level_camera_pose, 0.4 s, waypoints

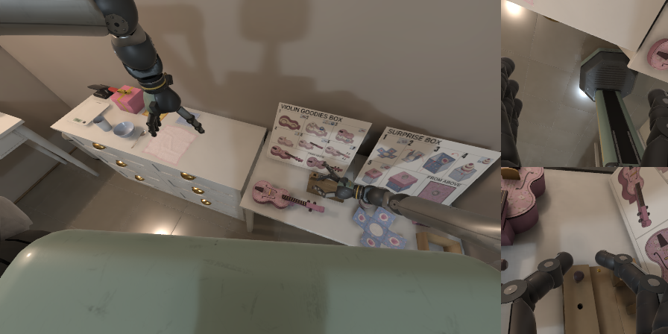R 321 719 336, -76 46 46, 41 -21 89, 22, tips 0 -21 145, 23 99 132, 0 19 146, -23 103 129. L -238 404 386, 0 100 0, 100 0 -6, 126, tips 0 76 145, 23 -74 147, 0 -74 147, -23 -74 147. Base. Camera 798, 0 86 51, 100 0 0
R580680334424546546541479589022t500500500i500500500m500500500r500500500 L441601347500600500600500494126t500500500i500500500m500500500r500500500 B500500500

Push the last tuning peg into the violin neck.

R580691334424547546541480589021i500505495
